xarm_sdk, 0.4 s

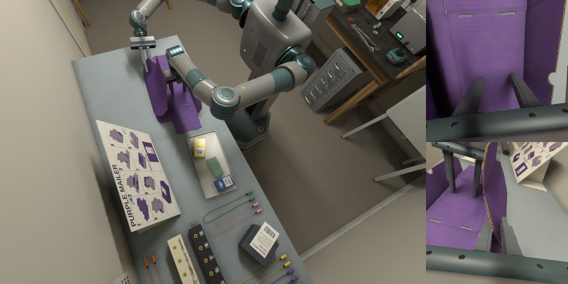R 622 -248 65, 22 84 -49, 97 -17 14, 17. L 533 -87 15, 0 0 -100, -99 10 0, 60. Base. Camera 816 544 960, -28 -27 -92, -85 52 11
right.set_servo_cartesian([622.2, -248.0, 64.8, 163.8, -59.1, 93.9])
right.set_gripper_position(111)
left.set_servo_cartesian([533.1, -87.2, 15.0, -180.0, 0.0, -95.9])
left.set_gripper_position(396)
base.move(0.0, 0.0, 0.0)

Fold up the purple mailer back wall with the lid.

right.set_servo_cartesian([618.2, -244.2, 56.0, 169.5, -57.9, 89.7])
right.set_gripper_position(53)
left.set_servo_cartesian([533.9, -86.0, 12.2, -179.7, 0.1, -95.6])
base.move(0.1, -0.1, -0.1)
